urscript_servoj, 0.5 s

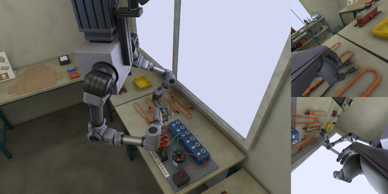R joints -19 -1 110 -96 86 5, 318 -1 1170, 67 74 -10, -74 67 0, 29, tips 15 24 124, 22 69 125, 5 69 125, -11 40 66, -27 38 59. L joints -13 40 67 -133 97 14, 162 466 874, -5 12 -99, 88 48 1, 22, tips 15 -28 124, 22 -65 125, 5 -65 125, -11 -40 66, -27 -37 59. Torso joints 758. Base. Camera 416 -835 1983, -21 74 -64, 97 22 -6
servoj([-0.3239, -0.0154, 1.9213, -1.6691, 1.4931, 0.0928]) # right
rq_move(177) # right
set_thumb([0.015, 0.024, 0.124]) # right
set_index([0.022, 0.069, 0.125]) # right
set_middle([0.005, 0.069, 0.125]) # right
set_ring([-0.011, 0.040, 0.066]) # right
set_little([-0.027, 0.038, 0.059]) # right
servoj([-0.2242, 0.6983, 1.1753, -2.3184, 1.7010, 0.2525]) # left
rq_move(196) # left
set_thumb([0.015, -0.028, 0.124]) # left
set_index([0.022, -0.065, 0.125]) # left
set_middle([0.005, -0.065, 0.125]) # left
set_ring([-0.011, -0.040, 0.066]) # left
set_little([-0.027, -0.037, 0.059]) # left
set_torso([0.758])
set_base([0.000, 0.000, 0.0000])

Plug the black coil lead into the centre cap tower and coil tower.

rq_move(178) # right
set_ring([-0.012, 0.040, 0.066]) # right
servoj([-0.1647, 0.6659, 1.0014, -2.3869, 1.6283, 0.1568]) # left
set_thumb([0.016, -0.027, 0.124]) # left
set_index([0.022, -0.066, 0.126]) # left
set_ring([-0.012, -0.040, 0.066]) # left
set_base([0.000, 0.000, 0.0002])
